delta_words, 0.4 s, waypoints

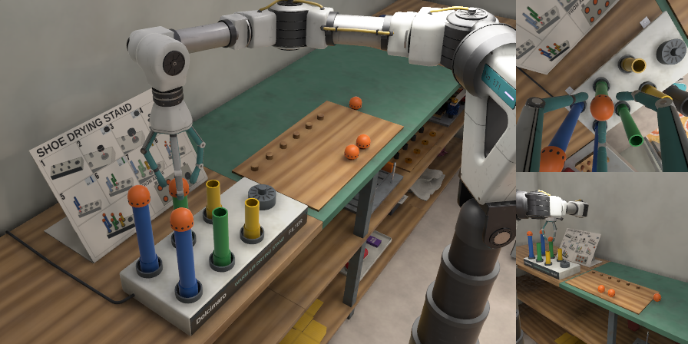R -166 700 919, 2 100 -5, 95 -4 -30, 59, tips 0 -35 199, 31 18 199, -31 18 200. Base. Camera 1742, 1 58 81, 100 -1 0

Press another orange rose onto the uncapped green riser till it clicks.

R right 3 up 45 away 4 tipaway 0 open 16t500492501i507504501m493504500 B500500500
